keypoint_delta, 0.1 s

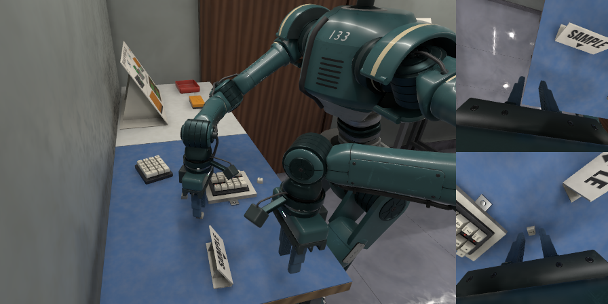R -60 509 598, -1 100 -1, -20 -1 -98, 30. L 122 433 377, 0 100 0, -26 0 97, 30. Base. Camera 540, 1 50 87, 100 -3 0

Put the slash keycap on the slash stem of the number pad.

R501506501 B500500500
